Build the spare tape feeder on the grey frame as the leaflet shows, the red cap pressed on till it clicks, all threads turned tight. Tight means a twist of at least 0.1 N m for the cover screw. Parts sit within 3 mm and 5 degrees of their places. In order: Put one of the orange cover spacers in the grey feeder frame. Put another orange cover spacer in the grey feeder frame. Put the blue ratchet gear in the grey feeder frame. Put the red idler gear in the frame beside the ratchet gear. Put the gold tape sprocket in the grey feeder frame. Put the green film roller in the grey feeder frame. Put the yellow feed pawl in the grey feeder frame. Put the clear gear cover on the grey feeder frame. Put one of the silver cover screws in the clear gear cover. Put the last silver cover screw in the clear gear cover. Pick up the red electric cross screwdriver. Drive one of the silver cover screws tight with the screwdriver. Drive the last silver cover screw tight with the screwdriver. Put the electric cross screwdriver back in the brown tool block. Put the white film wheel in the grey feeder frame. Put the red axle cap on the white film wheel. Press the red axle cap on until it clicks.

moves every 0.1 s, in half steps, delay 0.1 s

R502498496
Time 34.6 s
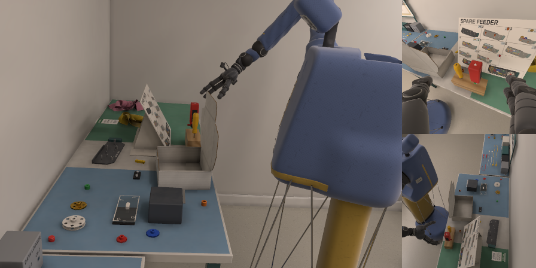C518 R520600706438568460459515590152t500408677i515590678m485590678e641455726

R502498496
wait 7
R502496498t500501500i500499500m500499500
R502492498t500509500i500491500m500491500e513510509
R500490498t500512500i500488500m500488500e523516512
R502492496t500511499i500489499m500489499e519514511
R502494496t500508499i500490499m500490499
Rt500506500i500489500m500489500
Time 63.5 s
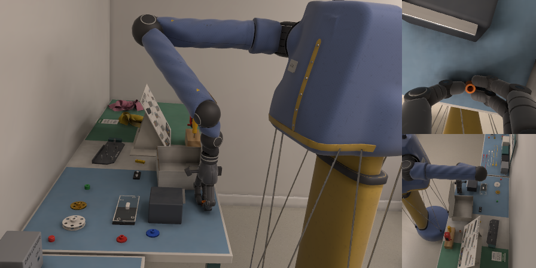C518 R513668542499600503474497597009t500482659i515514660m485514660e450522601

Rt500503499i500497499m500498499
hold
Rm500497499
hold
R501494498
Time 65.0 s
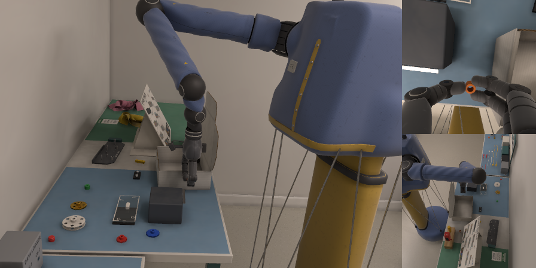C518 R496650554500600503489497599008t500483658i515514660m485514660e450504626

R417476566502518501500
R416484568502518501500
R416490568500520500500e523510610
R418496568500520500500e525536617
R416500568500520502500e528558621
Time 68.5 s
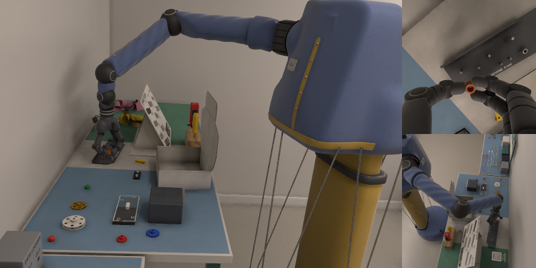C518 R406659625502600503557496582008t500483658i515514660m485514660e467515690

R516506506
R512502505
hold
hold
hold
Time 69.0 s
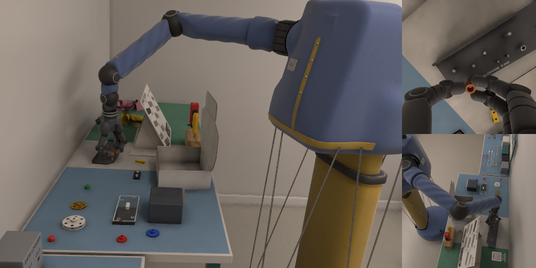C518 R409661627502600503557496582008t500483658i515514660m485514660e468516692

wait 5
R502496500
hold
R504496499
R504496499
hold
R502500500
R502502500
R502504500
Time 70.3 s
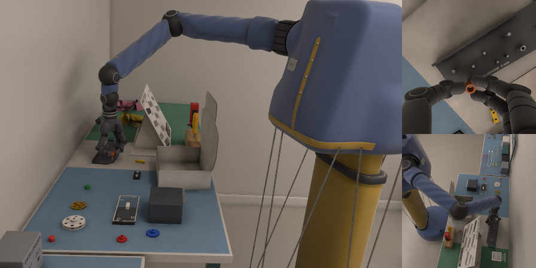C518 R409662627502600503557496582008t500483658i515514660m485514660e468516692

R502502500
hold
R504500499
hold
R503500497
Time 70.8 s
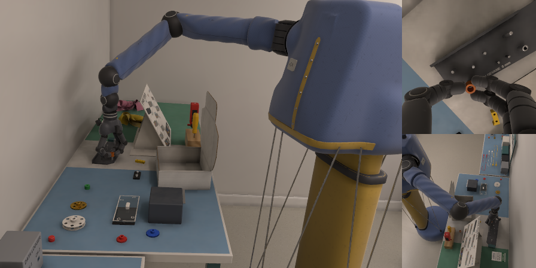C518 R409663628502600503557496582008t500483658i515514660m485514660e468517692

hold
R503500497
hold
R502500500
R502502500
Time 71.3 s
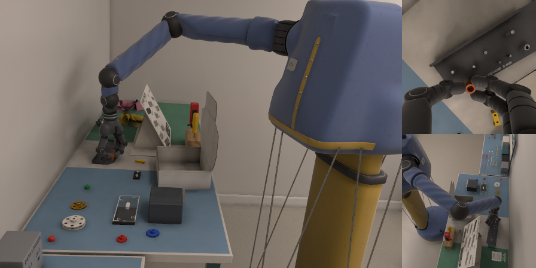C518 R409664627502600503557496582008t500483658i515514660m485514660e468518692

R502506500
R504508499
R504506499
R504506499
R502504500
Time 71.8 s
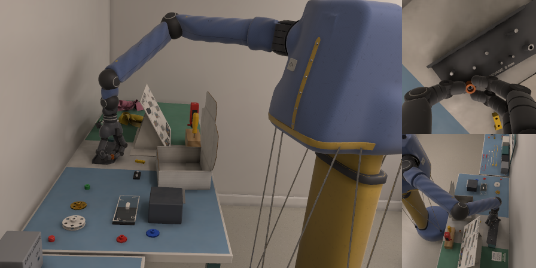C518 R409666627502600503557496582008t500483658i515514660m485514660e468519691

hold
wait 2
Rt500502499i500499500m500498499
Rt500501500i500499500m500499500
Rt500499500i500501500m500501500
Rt500497500i500503500m500503500
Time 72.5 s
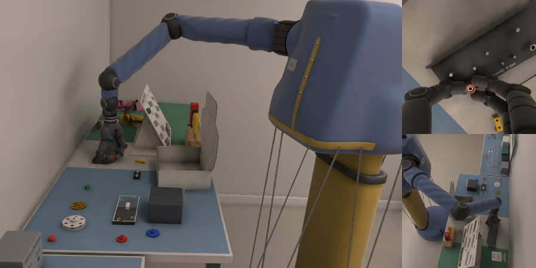C518 R409667628502600503557496582008t500483659i515514660m485514660e467519691

hold
hold
Rt500501500m500502500
Rt500501500i500501500m500501500
R504494499
R504486499
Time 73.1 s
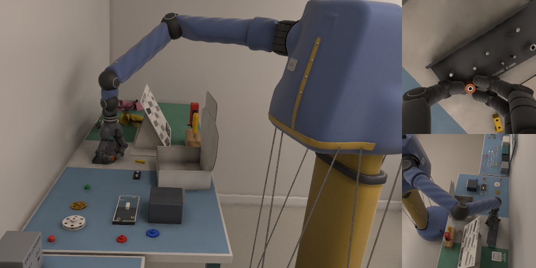C518 R409667627502600503557496582013t500481659i515517660m485517660e467519691

R502474500t500495500i500505500m500505500
R502462500
R512452497501498504500
R524444490500494508500t500499500
R548440484499490515500e533490552
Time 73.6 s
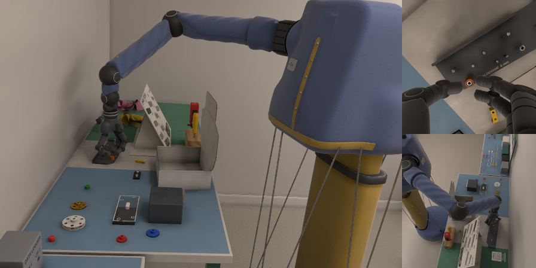C518 R410660627501600503557497582022t500477659i515522660m485522660e469516694

R571438480501486522500e545496567
R589438478501484529500
R596440480501482531500
R600446490503482530500
R605452499505480530500e552498559
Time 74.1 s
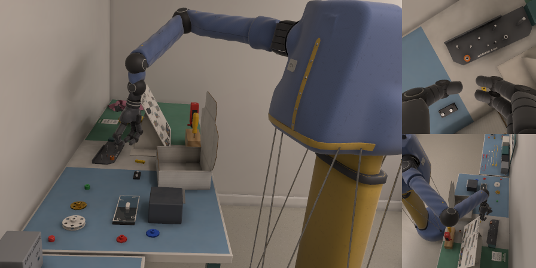C518 R428644623480598502546508589023t500476659i515522660m485522660e480512710

R608458511507480529500e551500555
R605468524508482525500e555504555
R601482541510482514500e555510556
R589496559514482499500
R578508574515482484500
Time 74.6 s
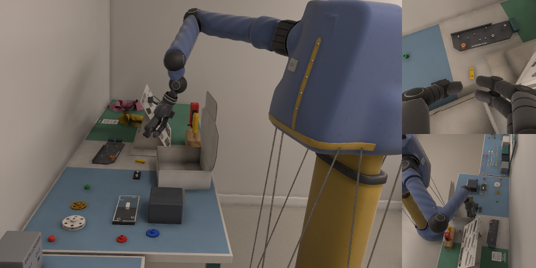C518 R454635627458591502528511596023t500476659i515522660m485522660e493512724

R566524583514484474500
R556534587513484468500
R552544586510482465500
R547552583506480466500
R542560578501480469500
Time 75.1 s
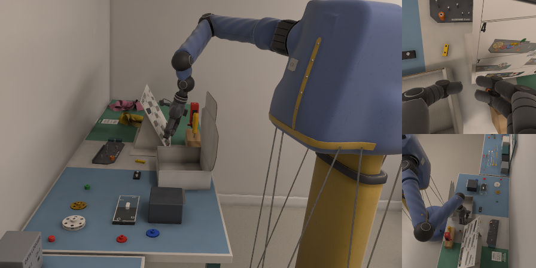C518 R471642649477597507512496599023t500476659i515522660m485522660e512517739

R535562568499482471500
R527558551499486478500
R518546531498490484500e521522511
R510526514
R505512505
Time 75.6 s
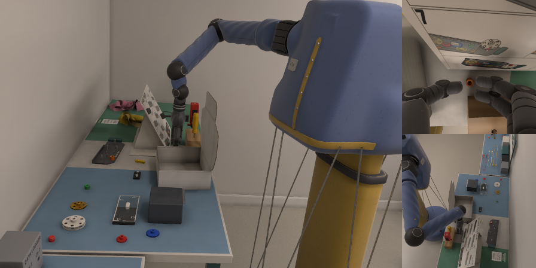C518 R480659665499600504495496600023t500477659i515522660m485522660e524524746

R502502500500500500500
hold
hold
R505502497
R509510496
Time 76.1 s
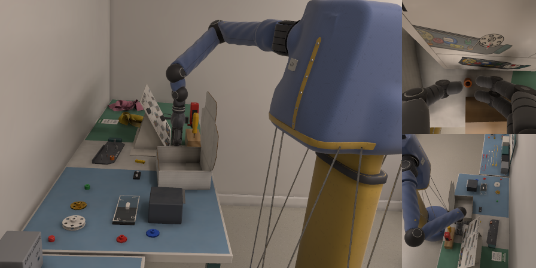C518 R480660665500600504495496600023t500477659i515522660m485522660e524524746

R511518493
R511522493
R507524494
R503524497
R504518499
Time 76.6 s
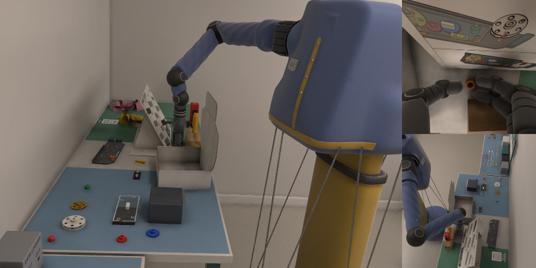C518 R481666664500600504495496600023t500477659i515522660m485522660e521525744

R503510497
R501504498
hold
hold
Rt500505500i500495500m500496500
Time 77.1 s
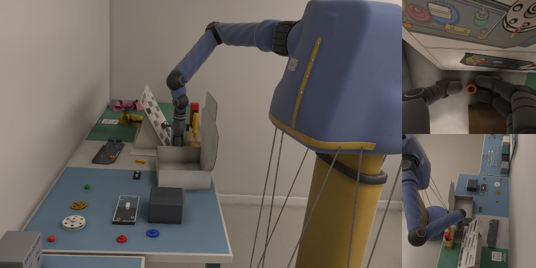C518 R481668664500600504495496600023t500477658i515522660m485522660e520526744

Rm500495500
Rt500505500i500495500m500495500
Ri500494500m500495500
Rt500503501i500495500m500495500
Ri500494500m500495500
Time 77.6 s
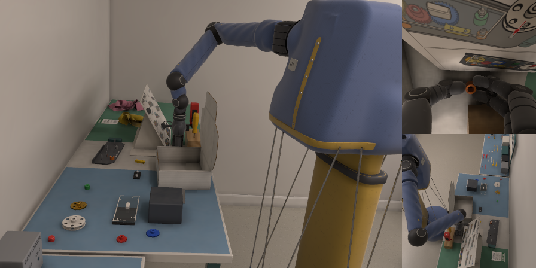C518 R481668664500600504495496600010t500482659i515514661m485516661e520526744

Rt500499500i500499500m500499500
Rt500500498i500499498m500498498
Rt500502498i500498498m500497498
Rm500498498
Rt500503499m500497499
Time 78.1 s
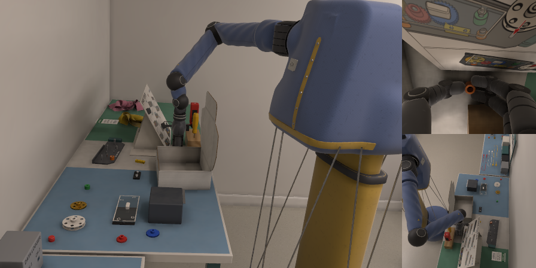C518 R481669664500600504495496600009t500482658i515513660m485515660e520526744

hold
hold
R504492499
R501486498
R499474494
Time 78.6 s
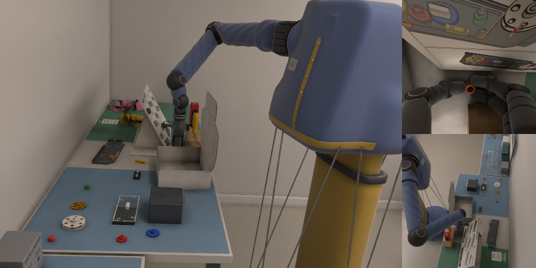C518 R482667664500600504495496600008t500482658i515513660m485514660e521526744

R495460489500502500500
R486444477500508500500
R476430463500512500500
R468420446500514500500
R466416436500514500500
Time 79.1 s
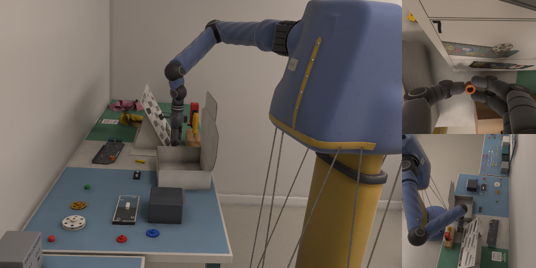C518 R477653657499600503502497600008t500482658i515513660m485514660e517523742

R462418429502516500500
R461424427502516500500
R456430422500516500500e429464445
R452440421500516500500e428460443
R442448422500516500500e426466434
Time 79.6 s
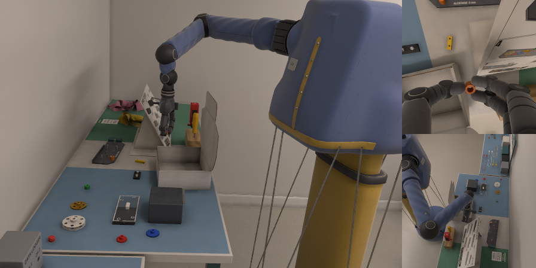C518 R466635640500600503515497599008t500482658i515513660m485514660e503517733

R432458426500516500500e429460431
R419468438500514500500e436458433
R408476455500514500500e449472445
R404488476500516500500e463490460
R400498496498516500500e474502469
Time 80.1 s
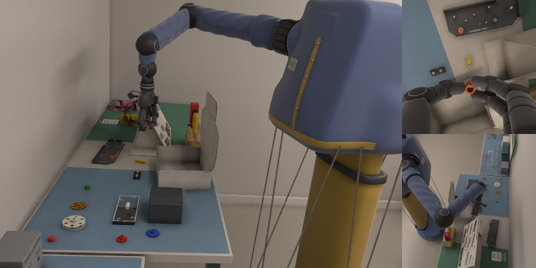C518 R445627625501600504529496596008t500482658i515513660m485514660e485507715

R401512516499516502500e483508480
R407526533500516502500e486512485
R419540549500516502500
R432550558500514502500
R444558567500514502500
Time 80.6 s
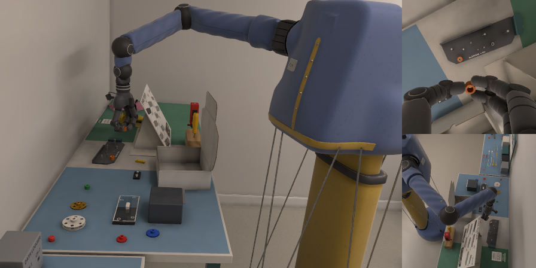C518 R420634632502600503543496590008t500482658i515513660m485514660e480508708

R455560575501514504500
R464562581501516504500e510528514
R473560583500516502500
R481556575500512502500e513540519
R489552563500510502500e513546518
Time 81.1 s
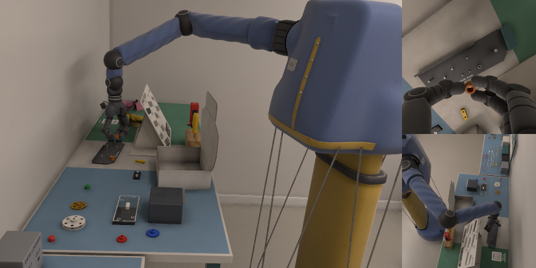C518 R409650652503600503555496584008t500482658i515513660m485514660e481515710

R494542541e503532505
R498530519500504502500
R501518504
R504514499
hold
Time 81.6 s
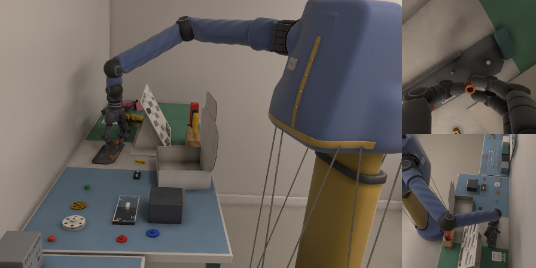C518 R407660660502600503558496581008t500482658i515513660m485514660e482522712

R504498499
hold
hold
hold
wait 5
R502500500
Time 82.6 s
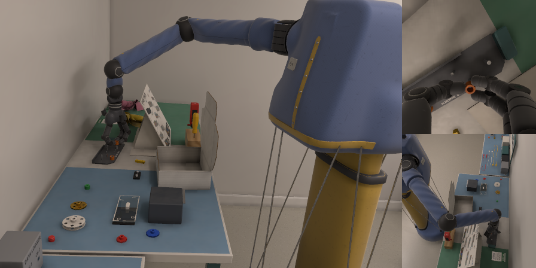C518 R407661660502600503558497581008t500482658i515513660m485514660e482522713

R502504501i500499501m500496498
R502506501
R502506501
hold
R504500499i500499499m500497498
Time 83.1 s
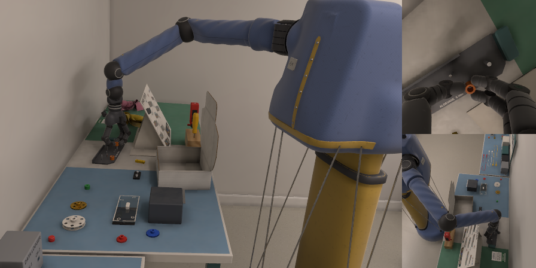C518 R407662661502600503558496581009t500482658i515513661m485514660e482523712

R503500497t500502499
hold
R503498497
R504498499
R504500499
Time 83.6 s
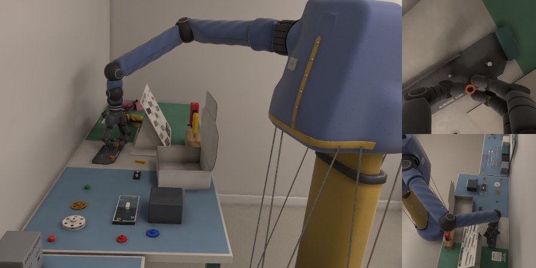C518 R407663660502600503558497581009t500482658i515513661m485514660e482523712

hold
R501502498
R501504498
R502506500
R502506500
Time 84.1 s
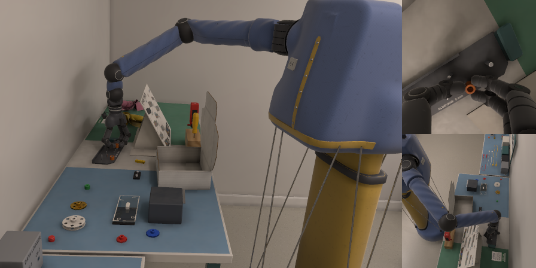C518 R407665661502600503558497581009t500482658i515513661m485514660e482524712

R504506499
R503504497
hold
R502498500
R502498500
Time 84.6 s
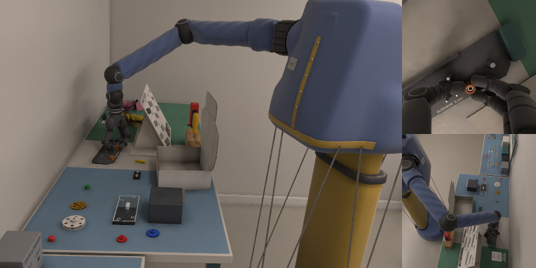C518 R407667661502600503558497581009t500482658i515513661m485514660e482525711

hold
Rt500501500m500498499
Rm500499500
Rt500499500i500501500m500501500
Rt500498500i500502500m500502500
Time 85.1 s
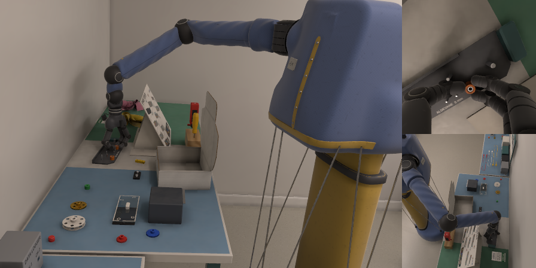C518 R407667661502600503558497581009t500482659i515513661m485515660e482525711

Rt500498500i500503500m500502500
hold
Ri500502500m500502500
Rt500501500i500502500
hold
R502488500
R502480500t500497500i500503499m500502499
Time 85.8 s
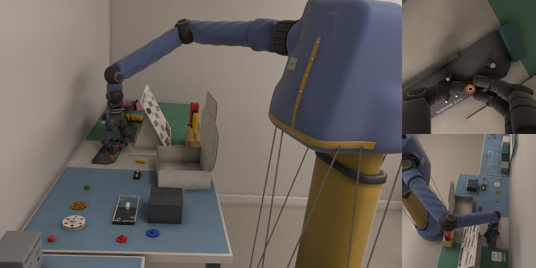C518 R407667661502600503558497581014t500481659i515517661m485518661e482525712

R504466499t500489500i500512499m500511499
R503456497t500488501i500513500m500512500
R502448493500500502500t500491500
R503446487501502504500t500496500
R504450464501504512500
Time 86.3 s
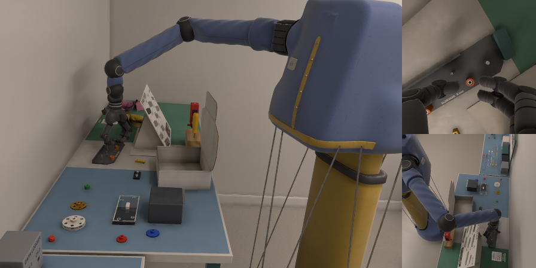C518 R407657660501600503558497581038t500469659i515530660m485529660e484521715

R505454437500506518500
R511462413500508527500e498490499
R516464397499512531500e495492495
R524466389496512534500e493498496
R529472390494512534500e492506492
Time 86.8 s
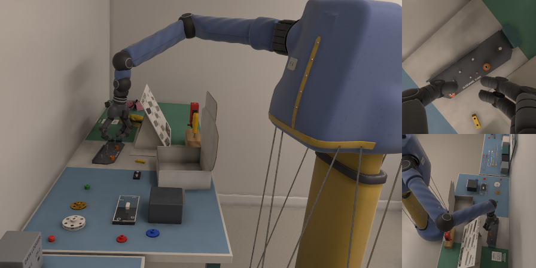C518 R409647640480598504564510576040t500468659i515531660m485530660e484518715

R533474393490510535500e494512493
R537476392486510534500
R542480393483510533500
R544480392483508531500e481522480
R545486392481508525500e474520469
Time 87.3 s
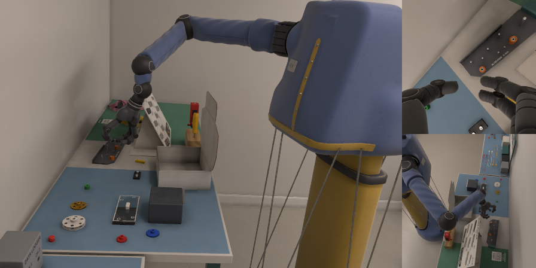C518 R416641615454589499565534568040t500468659i515531660m485530660e482521711

R546488394480508517500e472518462
R546490392480506509500e469522456
R545492392480506503500e463520449
R542488393481506497500e463516443
R542486393480506495500e464510439
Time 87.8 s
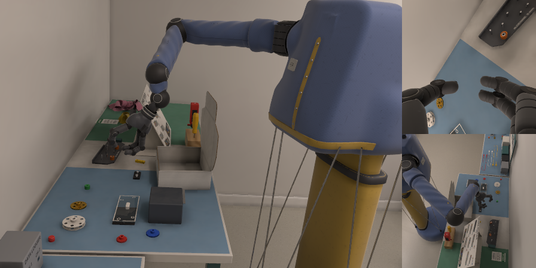C518 R428638584442581487564554555040t500468659i515531660m485530660e469526694

R540482395482506494500e463506435
R540476393482506494500e464504431
R540470393482508492500e464502431
R539466398482508492500e469498433
R541462397484506492500e472492427
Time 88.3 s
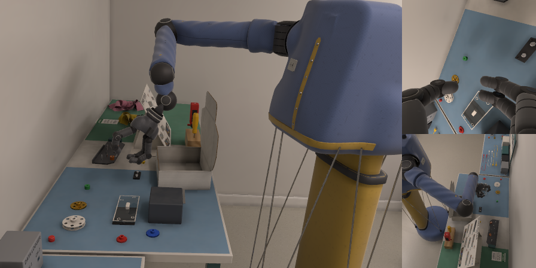C518 R436634559446581478570558542040t500468659i515531660m485530660e461526678

R543460399485506489500e473488424
R547468400489508482500e472484412
R549476399494508475500
R551490399501508469500
R554504400506510466500
